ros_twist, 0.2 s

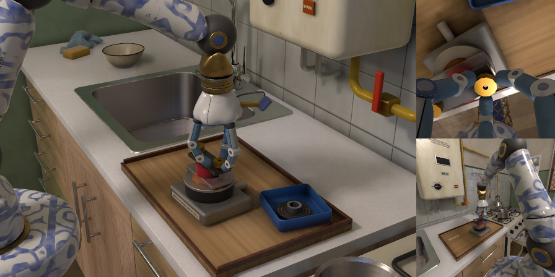R 517 -14 137, 1 -1 -100, -61 -80 0, 27, tips 0 -21 146, 19 10 147, -18 11 146. Base. Camera 308 -961 660, 17 88 -44, 98 -20 -2

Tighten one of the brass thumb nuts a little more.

twist: {linear: {x: 0.000, y: -0.001, z: 0.004}, angular: {x: 0.00, y: 0.00, z: 0.00}}
gripper: {position: 0.031}
thumb: {thumb_x: 0.000, thumb_y: -0.006, thumb_z: 0.000}
index: {index_x: 0.000, index_y: 0.000, index_z: 0.000}
middle: {middle_x: 0.000, middle_y: 0.000, middle_z: 0.000}
cmd_vel: {linear: {x: 0.000, y: 0.000}, angular: {z: 0.00}}
